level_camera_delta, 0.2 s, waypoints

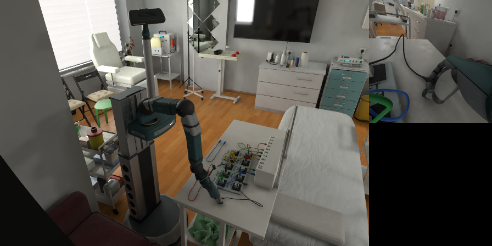R 181 1068 975, 45 89 12, 25 0 -97, 4, tips 18 33 106, 18 61 108, 6 44 74. Base. Camera 1915, -1 49 87, 100 3 0

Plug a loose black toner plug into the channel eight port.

R500501500500500500496t500503498i500496498m500500497 B500500500
